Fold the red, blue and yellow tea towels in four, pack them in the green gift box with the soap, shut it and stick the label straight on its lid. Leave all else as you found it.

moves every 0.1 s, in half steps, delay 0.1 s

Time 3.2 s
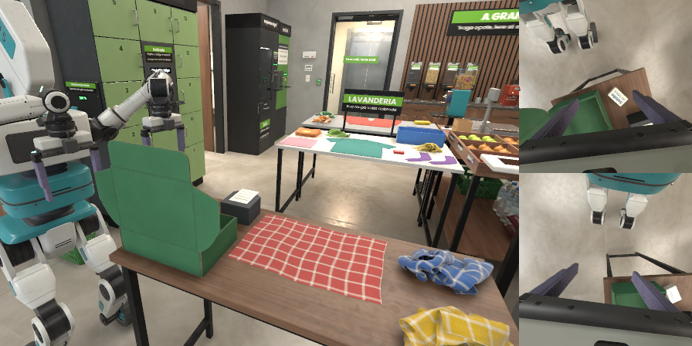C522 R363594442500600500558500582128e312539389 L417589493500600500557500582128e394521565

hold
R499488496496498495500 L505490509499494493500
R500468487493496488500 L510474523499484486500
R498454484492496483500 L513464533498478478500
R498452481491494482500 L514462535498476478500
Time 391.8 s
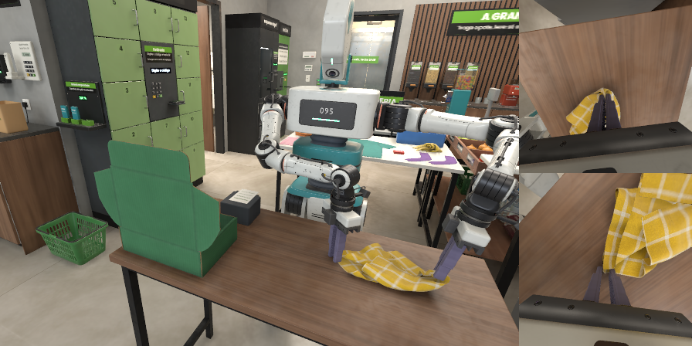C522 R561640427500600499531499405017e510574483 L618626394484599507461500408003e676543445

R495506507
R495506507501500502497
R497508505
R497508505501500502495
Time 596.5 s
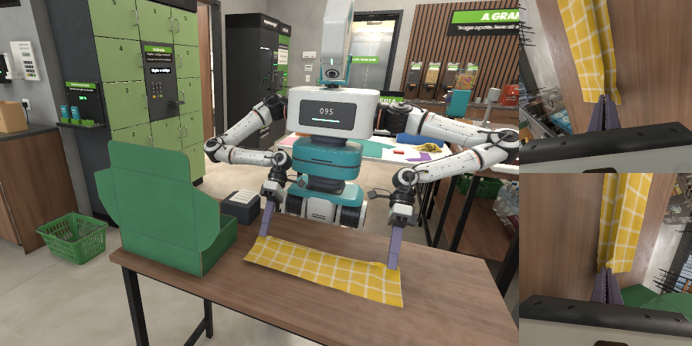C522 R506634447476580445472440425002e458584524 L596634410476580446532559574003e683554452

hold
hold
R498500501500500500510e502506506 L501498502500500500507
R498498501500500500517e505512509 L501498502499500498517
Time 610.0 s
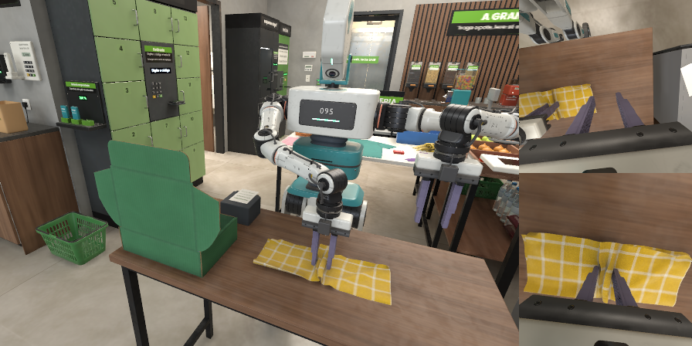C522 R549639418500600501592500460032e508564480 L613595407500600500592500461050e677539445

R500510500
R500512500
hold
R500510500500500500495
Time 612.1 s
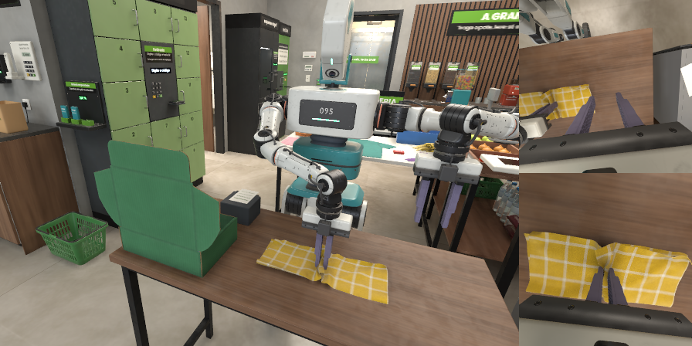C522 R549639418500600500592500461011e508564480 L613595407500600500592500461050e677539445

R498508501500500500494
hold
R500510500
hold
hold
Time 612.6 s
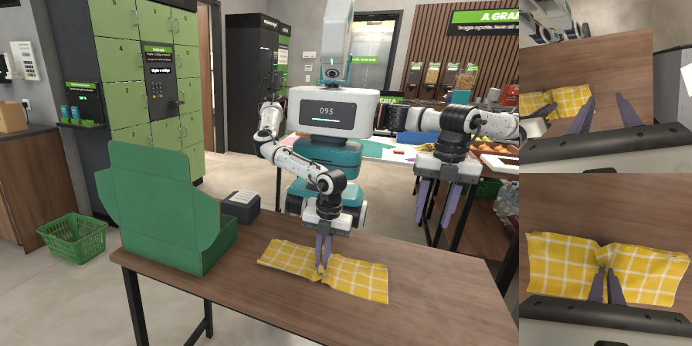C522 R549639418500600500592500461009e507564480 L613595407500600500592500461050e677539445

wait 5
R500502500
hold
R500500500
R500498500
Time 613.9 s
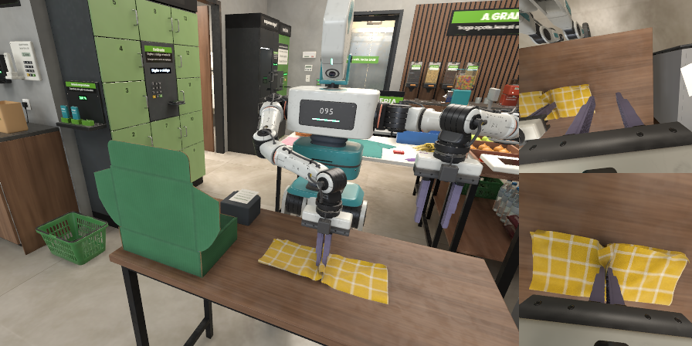C522 R549638418501600501592500461005e507564480 L613595407500600500592500461050e677539445

R500478500
R500476500
R500478500
R500478500
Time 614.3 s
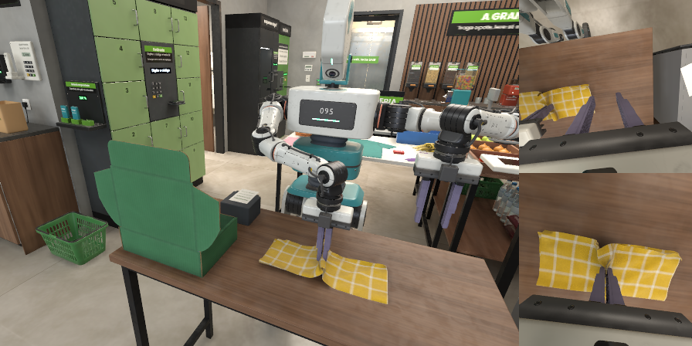C522 R548633418500600500592500461004e506562480 L613595407500600500592500461050e677539445

R500478500
R500478500
R500478500
R500480500
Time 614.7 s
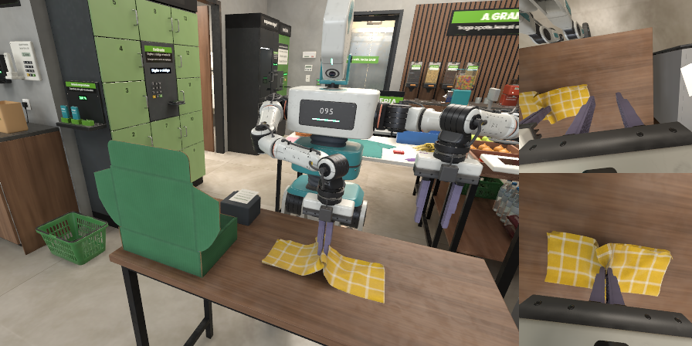C522 R549627418501600501592500461004e505559479 L613595407500600500592500461050e677539445

R500488500
hold
hold
R500500500
R500496500
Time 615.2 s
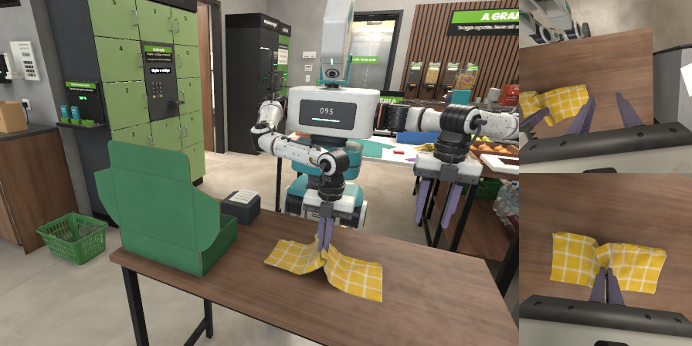C522 R549626418501600501592500461004e505558479 L613595407500600500592500461050e677539445

R499482498
R497466500
R498458501
R500458500
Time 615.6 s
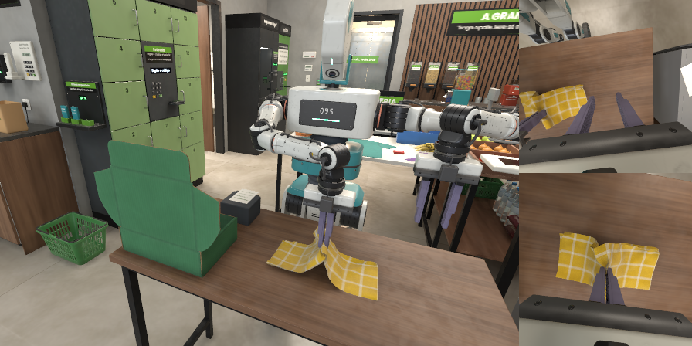C522 R548620418501600500592500461004e505556479 L613595407500600500592500461050e677539445

R499458498500500500500
R498458501e493476501
R498458501497500500500e490472497
R499458498
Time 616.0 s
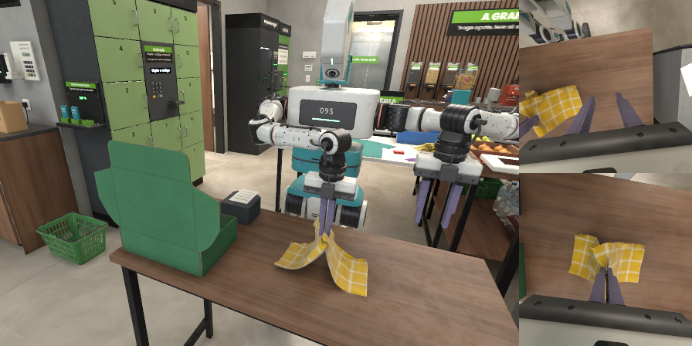C522 R548610418501600499592499461004e503550478 L613595407500600500592500461050e677539445

R499460498
R498460501
R496458501
R490460500499500498500
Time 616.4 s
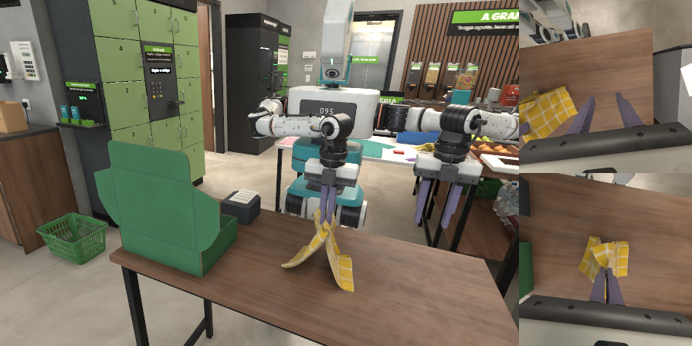C522 R548602418501600499592499461004e503547478 L613595407500600500592500461050e677539445

R487460500498500497500
R488462501
R488462501499500498500
R488460501
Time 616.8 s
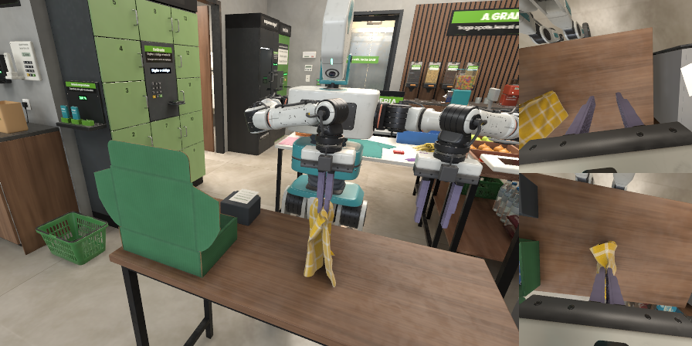C522 R545593418502600498592497461004e501543479 L612595407500600500592500461050e677539445

R488460501499500498500
R486462501
R474468503499500498500
R464472506
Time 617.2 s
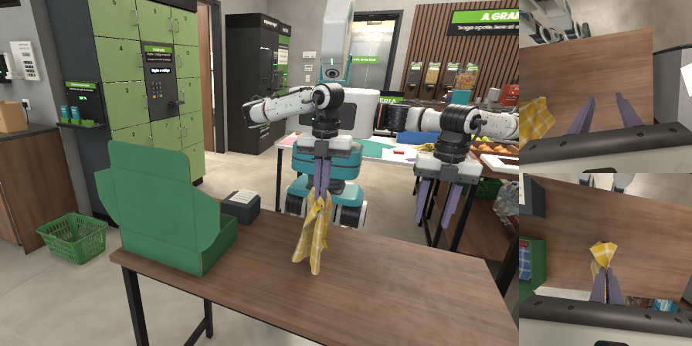C522 R542584418503600497592496461004e499539479 L613595407499600500592500461050e677539445

R457472506498500497500e460486514
R457472506e460476516
R458474508e464472518 L500500500
R458472508502500499500
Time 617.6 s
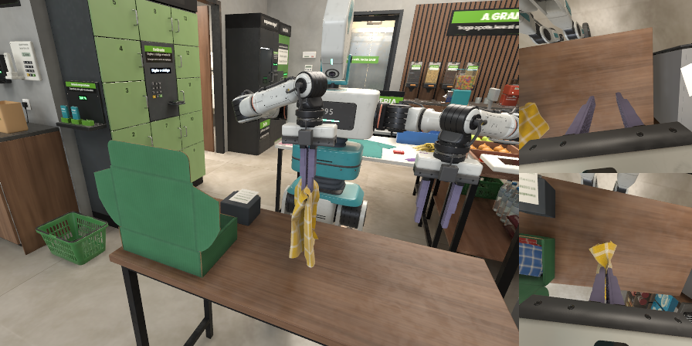C522 R531578420505600495592494461004e489533483 L612595407499600500592500461050e677539445

R457474506500500497500
R457472506e469480519
R455474507e470472521
R457474506499500498500e472476519
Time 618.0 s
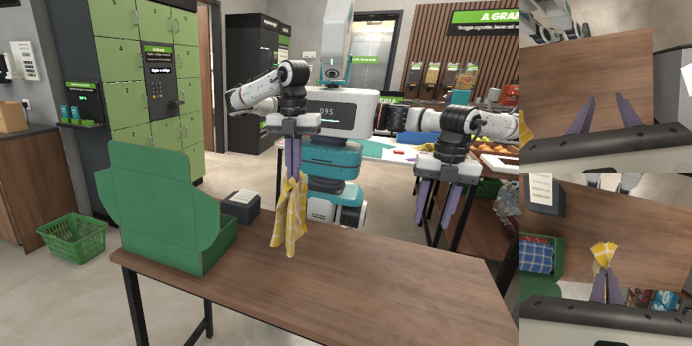C522 R521572421506600495592492461004e482529487 L613595407500600500592500461050e677539445

R455480507e472492517
R452488507500500497500e472500517
R451492508500500497500
R451492508500500497500
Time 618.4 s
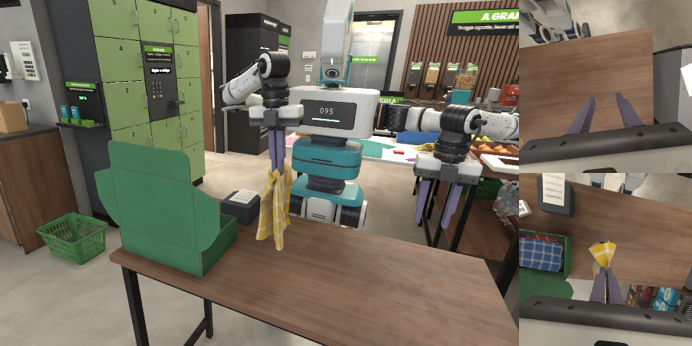C522 R511568423508600495592490461004e476528490 L613595407499600500592500461050e677539445

R451490508500500497500
R451492508500500497500e473492524
R451492508499500496500e473484524
R451490508e478488520
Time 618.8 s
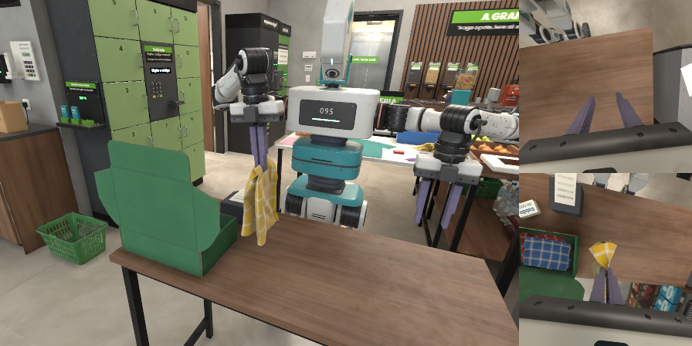C522 R501567425510599495591488461004e472527494 L613595407499600500592500461050e677539445

R451490508499500498500e479496519
R451492508499500498500e479498519
R451490508499500496500
R452492507
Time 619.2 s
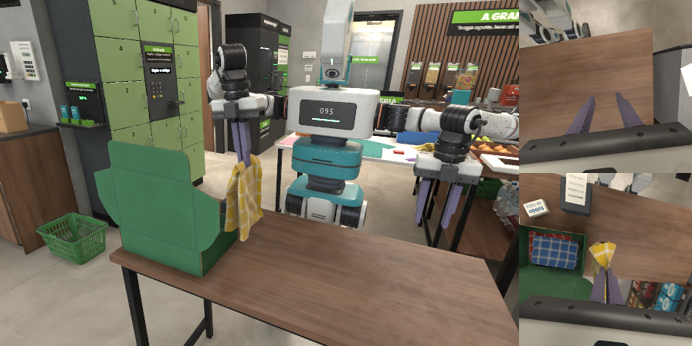C522 R489564427513599494591485461004e466525499 L613595407499600500592500461050e677539445

R458496508
R465500507499500498500
R466502509
R466504509500500497500
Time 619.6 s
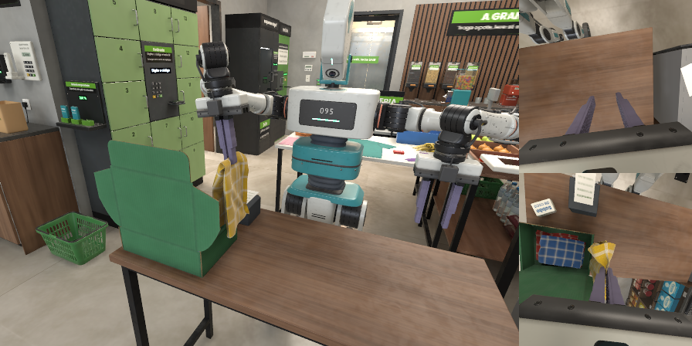C522 R481564428514599493591484461004e463526501 L613595407499600500592500461050e677539445

R466504509500500497500
R466504509499500498500
R466502509499500498500
R469502509
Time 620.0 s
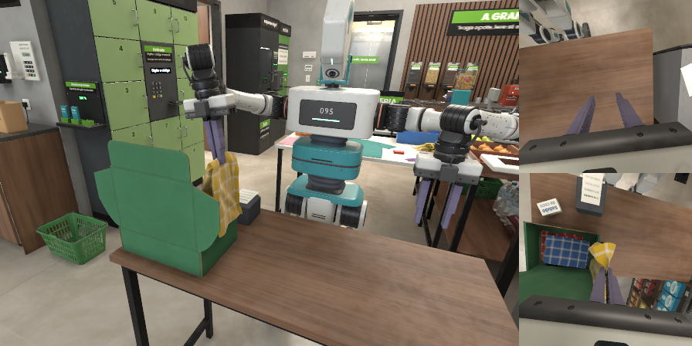C522 R474565430516598493590483461004e460527504 L613595407499600500592500461050e677539445

R482502506499500498500
R496500501
hold
hold
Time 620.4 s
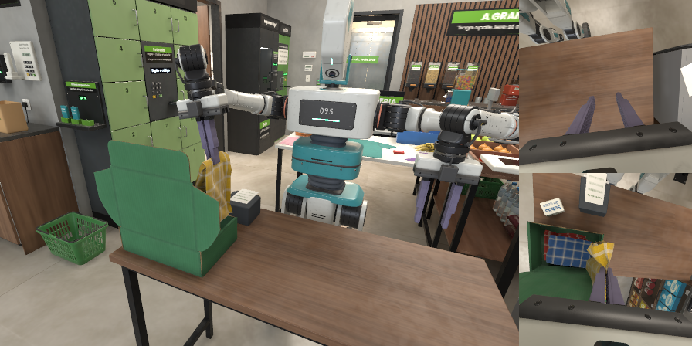C522 R470565431517598492590481461004e459528506 L613595407500600500592500461050e677539445

hold
hold
hold
R485500504
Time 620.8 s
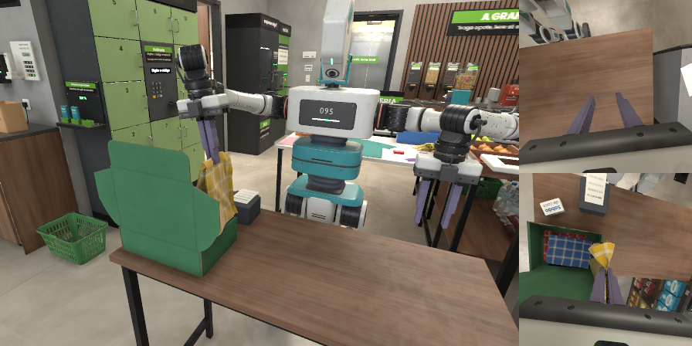C522 R470565431517598492590482461004e459528505 L613595407500600500592500461050e677539445

R471502508499500498500
R465502510499500496500
R468504507
R481502505
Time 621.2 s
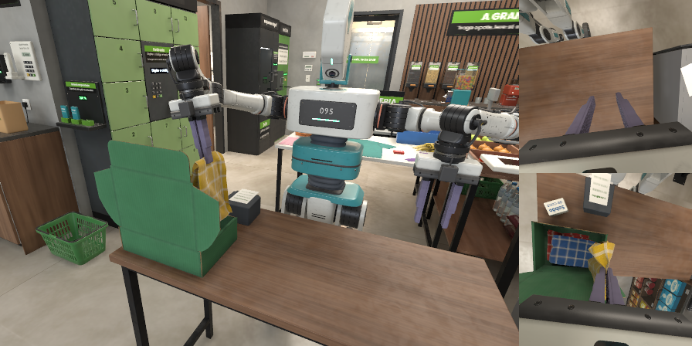C522 R464565433519598492590480461004e458528507 L612595407500600500592500461050e677539445

hold
hold
R500500500
hold
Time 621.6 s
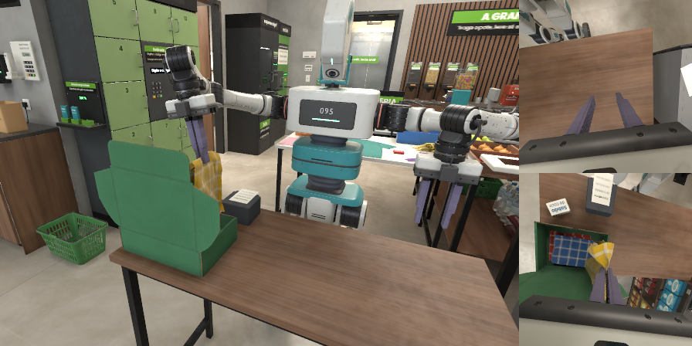C522 R463565433518598492590480461004e457528507 L613595407500600500592500461050e677539445

hold
hold
hold
hold
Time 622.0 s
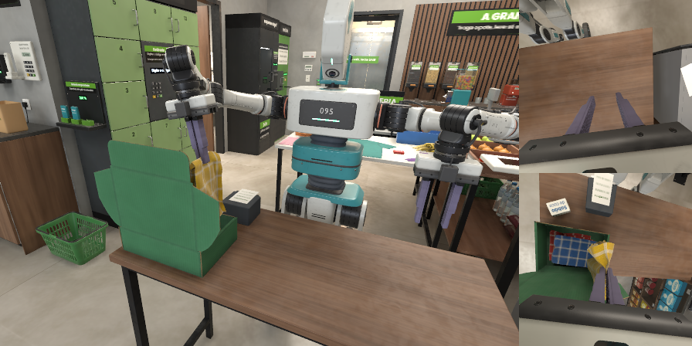C522 R463566433518598492590480461004e457528507 L613595407500600500592500461050e677539445

hold
hold
hold
hold
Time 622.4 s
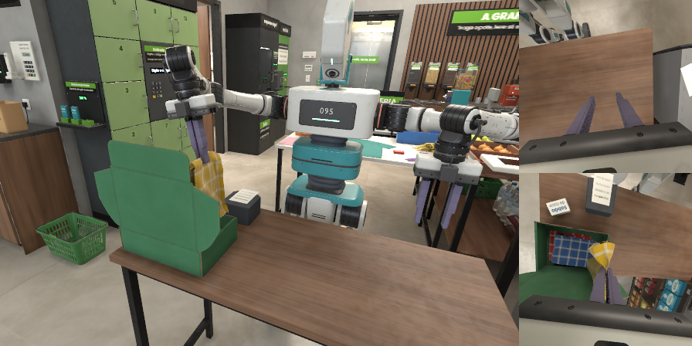C522 R463566433518598492590480461004e457528507 L613595407500600500592500461050e677539445

hold
hold
hold
hold
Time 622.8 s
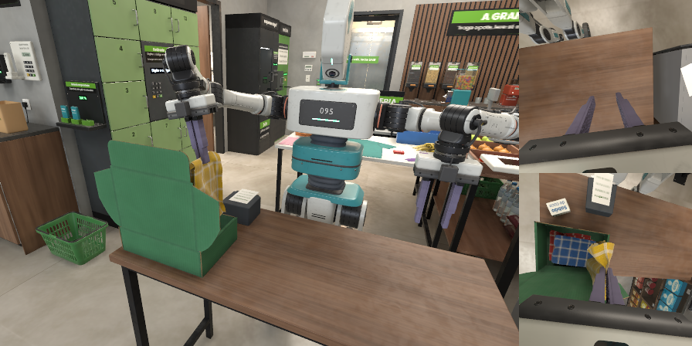C522 R463566433518598492590480461004e457528507 L613595407500600500592500461050e677539445

hold
hold
hold
hold
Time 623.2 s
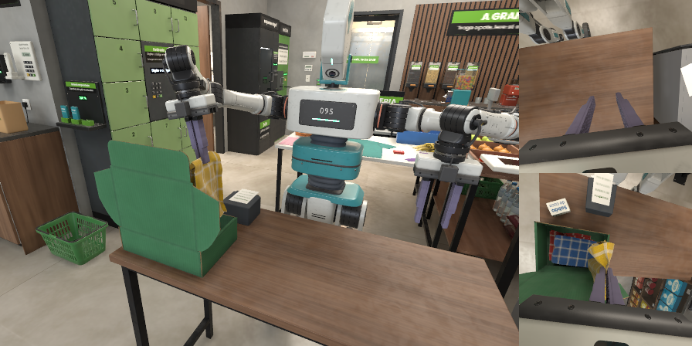C522 R463566433518598492590480461004e457528507 L613595407500600500592500461050e677539445

hold
hold
hold
hold
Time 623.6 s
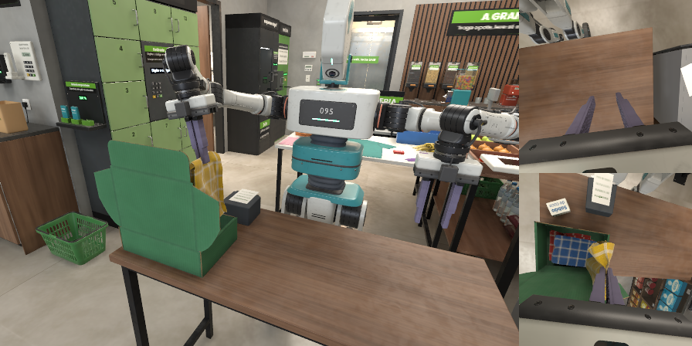C522 R463566433518598492590480461004e457528507 L613595407500600500592500461050e677539445

hold
hold
R494504502
R491510505499500498500
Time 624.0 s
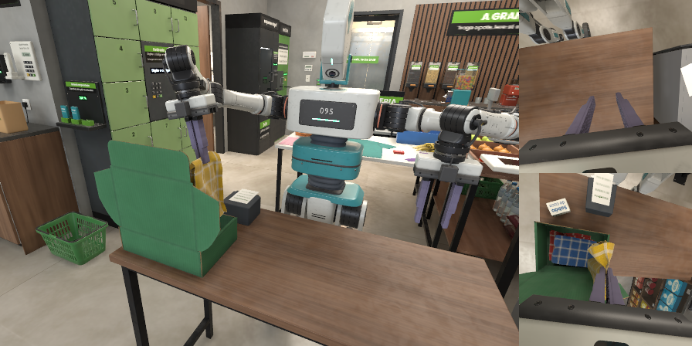C522 R463566433518598492590480461004e457528507 L613595407500600500592500461050e677539445

R488512504
R488510504
R489510506500502500500
R491512505
